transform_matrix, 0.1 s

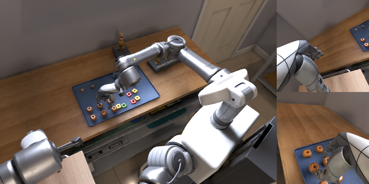R 523 181 68, -15 30 -94, 90 44 -1, 22, tips 14 25 134, 17 77 135, 7 47 80, -11 43 72. L 359 505 324, 0 0 -100, -100 0 0, 104, tips 9 10 133, 25 -112 135, 6 -113 135, -11 -113 131. Camera 33 485 967, 39 -45 -80, -69 -72 6
right matrix: -0.409 0.900 -0.153 0.523 0.849 0.437 0.298 0.181 0.335 -0.008 -0.942 0.068; gripper: 0.022; thumb: 0.014 0.025 0.134; index: 0.017 0.077 0.135; middle: 0.007 0.047 0.080; ring: -0.011 0.043 0.072
left matrix: 0.000 -1.000 -0.002 0.359 -1.000 0.000 -0.001 0.505 0.001 0.002 -1.000 0.324; gripper: 0.104; thumb: 0.009 0.010 0.133; index: 0.025 -0.112 0.135; middle: 0.006 -0.113 0.135; ring: -0.011 -0.113 0.131

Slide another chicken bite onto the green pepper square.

right matrix: -0.412 0.898 -0.157 0.523 0.844 0.441 0.305 0.183 0.343 -0.007 -0.939 0.067; thumb: 0.014 0.024 0.134; index: 0.016 0.078 0.135; middle: 0.007 0.048 0.080
left matrix: 0.000 -1.000 -0.003 0.359 -1.000 0.000 -0.001 0.505 0.001 0.003 -1.000 0.324
